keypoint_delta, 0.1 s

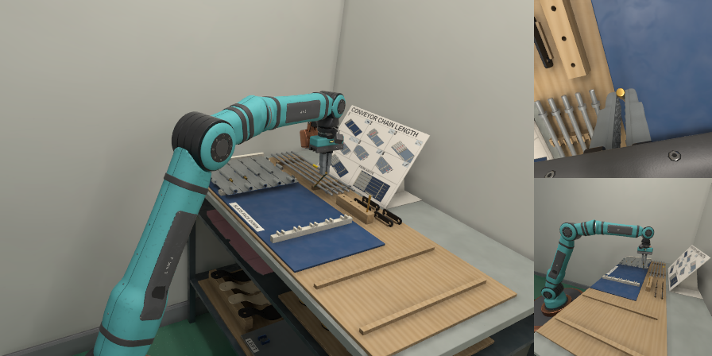R 236 562 1367, 4 100 -7, -86 0 -51, 7. Camera 705, 3 40 91, 100 -7 0

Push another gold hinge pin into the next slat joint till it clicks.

R453525492445488578457488585
